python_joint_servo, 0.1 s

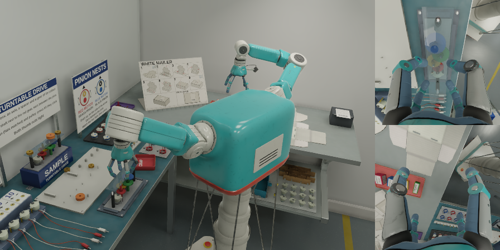R joints 72 97 -43 123 115 -101 -41, 340 -375 243, 1 1 -100, 0 100 1, 126, tips 0 -73 123, 72 0 123, 0 72 123, -72 0 123. L joints 26 123 -34 141 -75 61 -69, 262 418 104, 0 1 -100, -30 -96 -1, 52, tips 0 32 122, 33 0 122, 0 -34 123, -34 0 123. Torso joints 362. Base. Camera -705 1066 925, 62 -64 -46, -70 -71 5
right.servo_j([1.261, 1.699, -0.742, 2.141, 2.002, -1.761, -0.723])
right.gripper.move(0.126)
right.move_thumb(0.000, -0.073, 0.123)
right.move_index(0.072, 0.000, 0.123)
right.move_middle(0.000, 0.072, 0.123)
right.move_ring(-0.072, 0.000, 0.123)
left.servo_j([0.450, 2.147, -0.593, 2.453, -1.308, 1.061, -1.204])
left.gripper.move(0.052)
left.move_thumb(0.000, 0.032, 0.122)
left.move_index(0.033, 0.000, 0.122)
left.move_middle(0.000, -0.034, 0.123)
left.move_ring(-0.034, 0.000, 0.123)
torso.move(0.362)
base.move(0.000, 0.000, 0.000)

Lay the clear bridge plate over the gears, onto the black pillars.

right.servo_j([1.262, 1.698, -0.742, 2.141, 2.002, -1.762, -0.722])
left.servo_j([0.440, 2.133, -0.593, 2.451, -1.327, 1.061, -1.194])
left.gripper.move(0.038)
left.move_thumb(0.000, 0.019, 0.118)
left.move_index(0.012, 0.000, 0.115)
left.move_middle(0.000, -0.013, 0.116)
left.move_ring(-0.012, 0.000, 0.115)
